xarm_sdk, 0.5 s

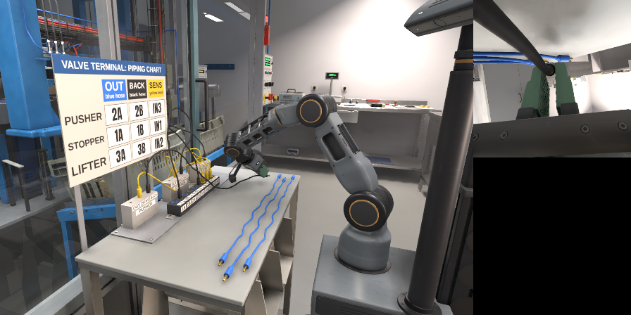R 441 -242 47, -44 -61 -66, 81 -59 0, 11. Base. Camera 139 861 408, 34 -90 -26, -93 -36 1
arm.set_servo_cartesian([440.6, -242.4, 47.0, 179.7, 48.5, 54.0])
arm.set_gripper_position(104)
base.move(0.0, 0.0, 0.0)

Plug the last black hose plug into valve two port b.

arm.set_servo_cartesian([435.1, -248.6, 99.6, 179.5, 20.9, 51.0])
arm.set_gripper_position(0)
